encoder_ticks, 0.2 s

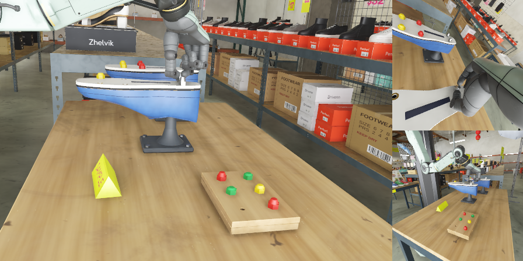R joints -65 16 98 27 -87 -44, 212 535 163, 0 0 -100, -41 91 0, 8, tips 22 37 128, 24 75 130, 8 52 89, -13 48 79. Torso joints 721. Base. Camera 932 64 297, -77 56 -29, 57 82 6
1306,2225,3158,2353,1057,1550,8,22,37,128,24,75,130,8,52,89,-13,48,79,721,0,0,2048

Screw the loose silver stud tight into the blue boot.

1306,2226,3155,2355,1056,1546,8,22,37,129,24,75,130,8,52,90,-13,49,80,721,0,0,2048
